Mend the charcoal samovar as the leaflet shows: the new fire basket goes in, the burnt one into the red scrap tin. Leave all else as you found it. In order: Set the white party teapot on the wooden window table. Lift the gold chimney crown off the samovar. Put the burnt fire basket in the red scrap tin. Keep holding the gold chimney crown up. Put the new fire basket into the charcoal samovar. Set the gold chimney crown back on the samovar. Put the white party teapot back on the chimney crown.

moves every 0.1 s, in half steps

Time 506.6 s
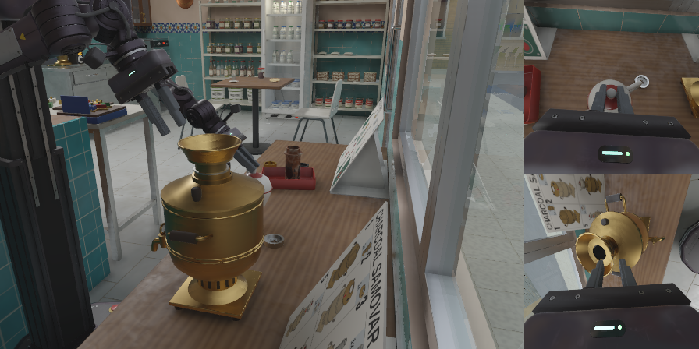C520 R459543427549587488416550521028e353524437 L496590512571565473464500407019e392518578

R477488461500510500500 L492408440492506492500
R477494444500518500540 L491410436492506492500e498500501
R470496425500522500540 L489412435494506491500e503502495
R462496413500524500540 L489412437494506491500
R461498407500526500540 L487410437494506491500
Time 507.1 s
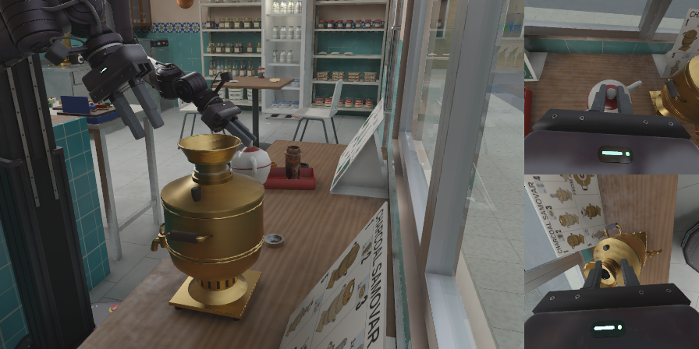C520 R452541411546587480421550535042e351524440 L494566495573558464458497409019e390517578

R461498407500526500540 L488412439494506493500
R464498412500524500540 L487412437495508497500
R469498423500520500540 L487414437499510502500
R476498442498516501500 L487416437499512504500
R484498463498512501500 L487414437499512504500
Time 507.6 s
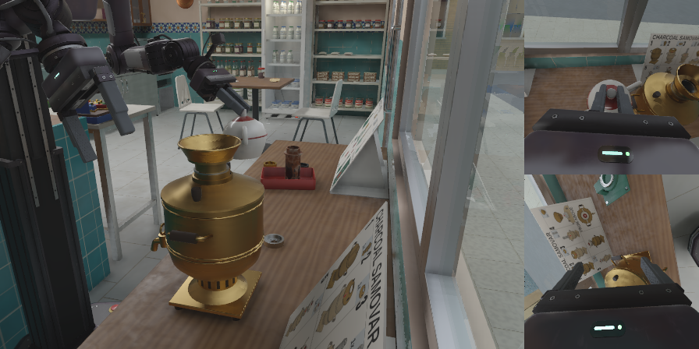C520 R443541389541587472429550550110e350524439 L490543478570557457451494413019e394521570

R489498482 L485414438499512504500
L483416434499512502500
L484422432499512502500
L483426428499514504500
L481436420502516506500
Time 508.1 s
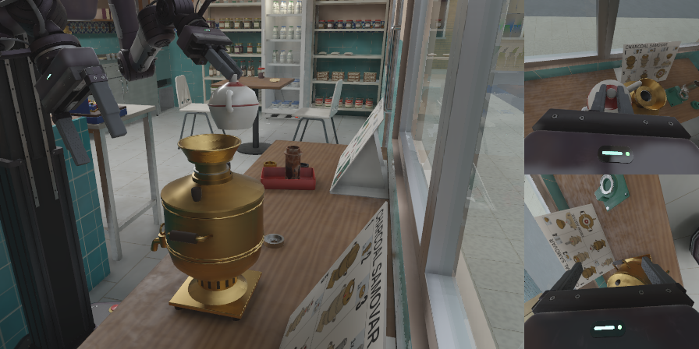C520 R442541386540587470431550552110e350524438 L486521459561560449441492419019e408524556

R498498501 L479444413503516503500
L477456407506516500500
L475470405508518498500
L476486409508516498500
L476498417508516498500
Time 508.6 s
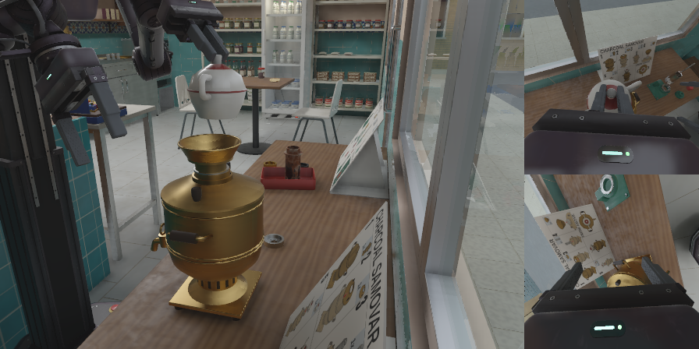C520 R442541386540587470431550552110e350524438 L480512433552565445430496429019e424520537

L482502439505512497500
L486504462504508499500
L494502485
L498498499
hold
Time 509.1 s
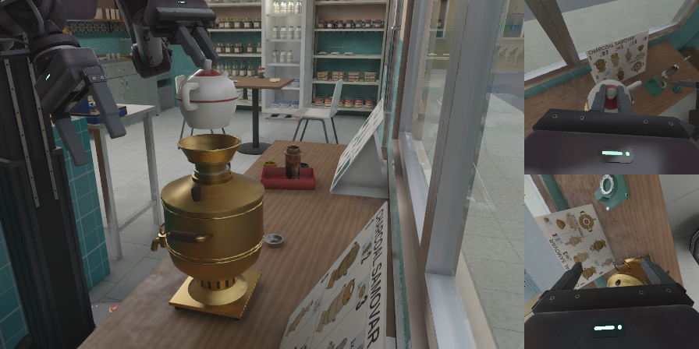C520 R442541386540587470431550552110e350524438 L478513423549567444425500434019e425518529

hold
hold
hold
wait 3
R500496506 L498498507
hold
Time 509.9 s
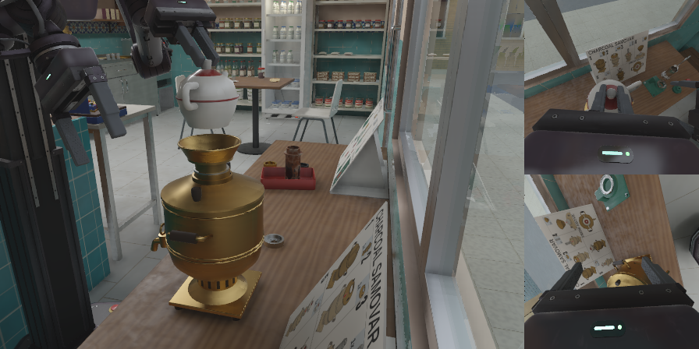C520 R442541386540587470431550552110e350524438 L478513423549566444425500434019e425518529

L500496506
R499498504
hold
L497498503
L497506503
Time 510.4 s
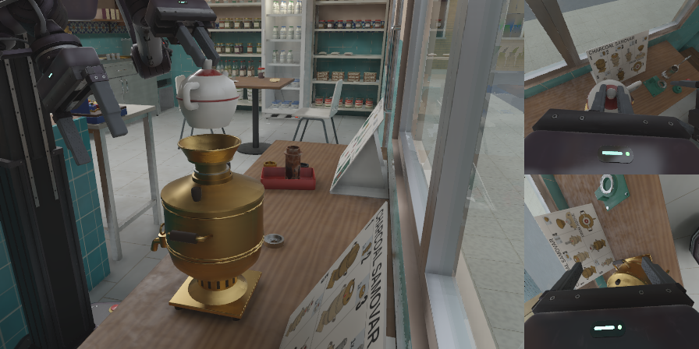C520 R442541387540587470431550552110e350524438 L478513424549566444425500434019e425518530

L499518502
L501536502
L501546502
L499542502
L497532505
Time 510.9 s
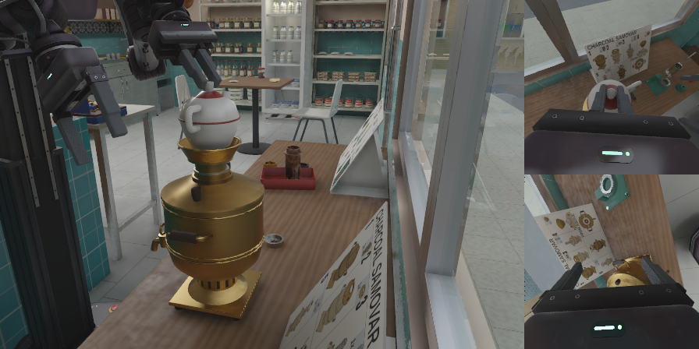C520 R442541387540587470431550552110e350524438 L478523423549566444425500434019e421520532

L497522505
L497518503500500500523
L499508502
hold
hold
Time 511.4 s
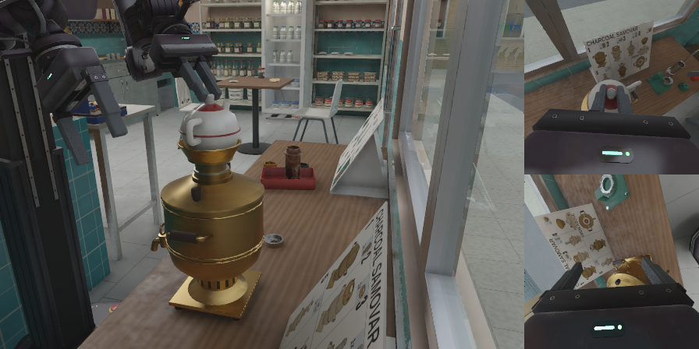C520 R442541387540587470431550552110e350524438 L478528423549566444425500434019e419521533

hold
hold
hold
hold
hold
L499482502
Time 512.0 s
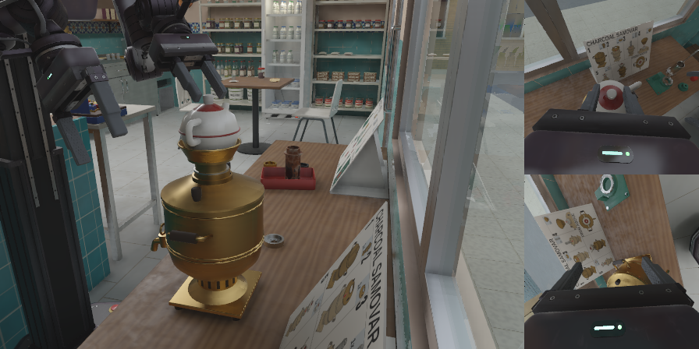C520 R442541387540587470431550552110e350524438 L478527423549567444425500434042e419521533

L497464505500500500540
L500454515499500498540
L503458526500500500540
L506472544500494500540
L508488562500488500540
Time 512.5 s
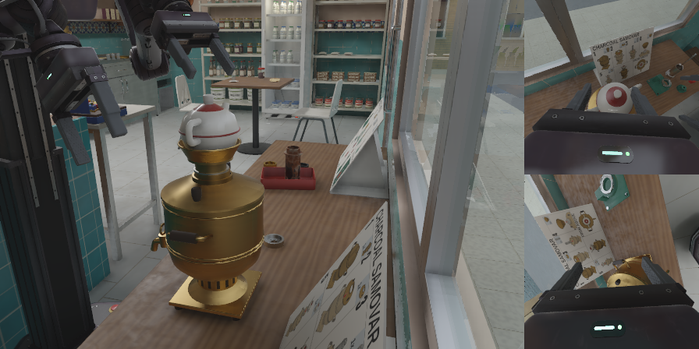C520 R442541386540587470431550552110e350524438 L479518430551566445427500431080e423520535

L512494586500484500537
L515498604500482500500
L518500613500480500500
L516500614500480500500
L515500610500480500500
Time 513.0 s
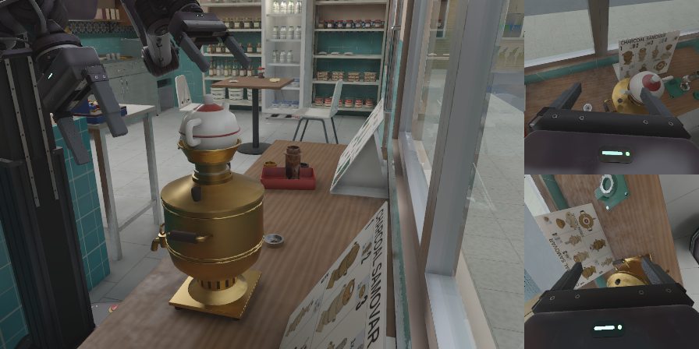C520 R442541387540587470431550552110e350524438 L484518458560566455440499420110e425520556

L514500600500482500500
L510500576500486500500
L507500550502490499500
L503498526
hold
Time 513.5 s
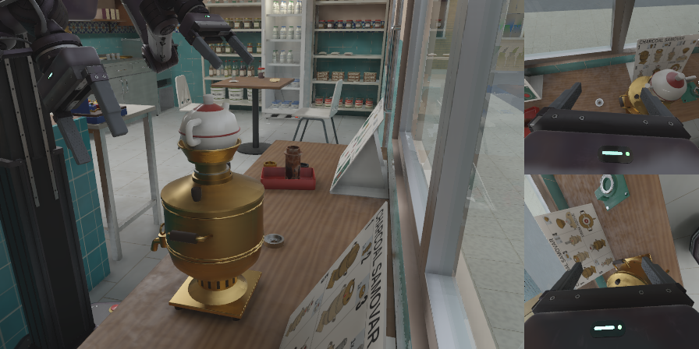C520 R443541387540587470431550552110e350524438 L486518473564566461448500415110e422518569

hold
hold
hold
hold
L498500501
L498500499
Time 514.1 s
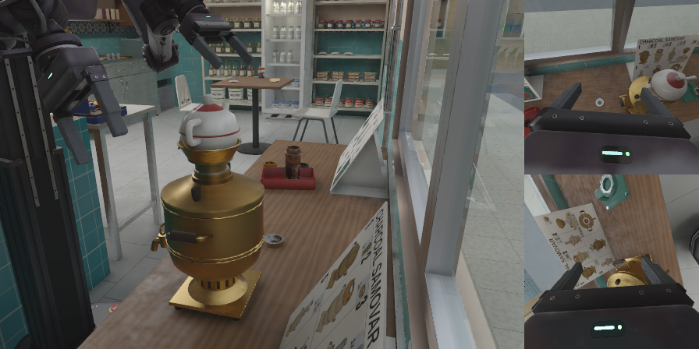C520 R442541387540587470431550552110e350524438 L486518473564566461448500415110e422518569

hold
hold
hold
hold
hold
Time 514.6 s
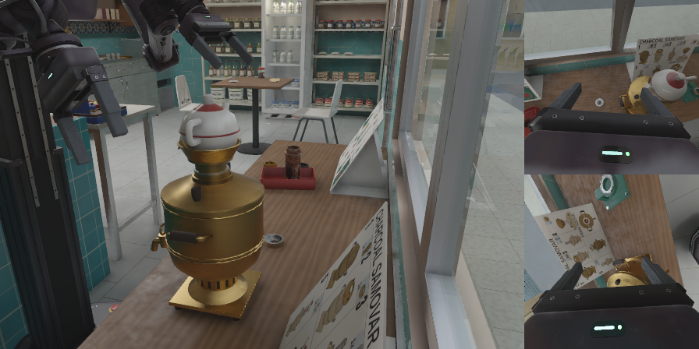C520 R443541387540587470431550552110e350524438 L486518473564566461448500415110e422518569

hold
hold
hold
hold
hold
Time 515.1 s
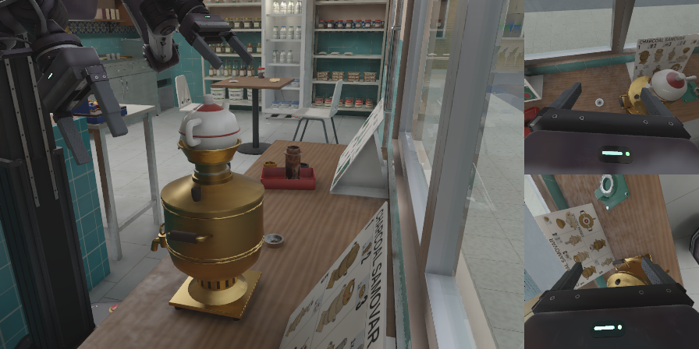C520 R443541387540587470431550552110e350524438 L486518473564566461448500415110e422518569

done
